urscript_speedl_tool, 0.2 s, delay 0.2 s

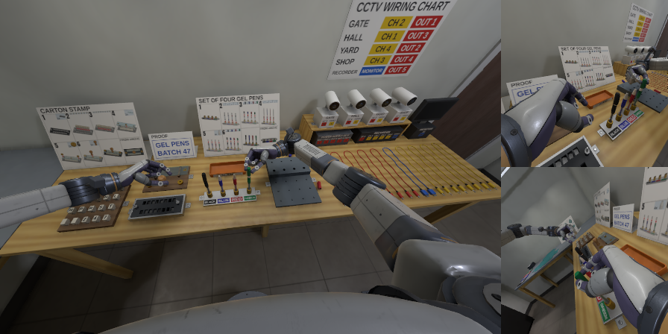R -3 493 423, -47 23 -85, -88 -5 47, 4, tips 16 33 124, 16 59 126, 7 44 69, -10 41 61, -22 40 55. L -305 481 372, 72 68 12, -13 30 -94, 10, tips 15 -29 124, 15 -64 125, 7 -44 74, -10 -40 66, -21 -39 60. Base. Head -7 49. Camera 656, 0 75 66, 100 0 0

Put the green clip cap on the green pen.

speedl(in_tool([-0.008, -0.001, 0.003, 0.00, 0.00, 0.00]), a=5) # right
rq_move(255) # right
set_thumb([0.000, 0.000, 0.000]) # right
set_index([0.000, 0.000, 0.000]) # right
set_middle([0.000, 0.000, 0.000]) # right
set_ring([0.000, 0.000, 0.000]) # right
set_little([0.000, 0.000, 0.000]) # right
speedl(in_tool([0.000, 0.000, 0.000, 0.00, 0.00, 0.00]), a=5) # left
rq_move(228) # left
set_thumb([0.000, 0.000, 0.000]) # left
set_index([0.000, 0.000, 0.000]) # left
set_middle([0.000, 0.000, 0.000]) # left
set_ring([0.000, 0.000, 0.000]) # left
set_little([0.000, 0.000, 0.000]) # left
set_base([0.000, 0.000, 0.00])
set_head([0.00, 0.00])
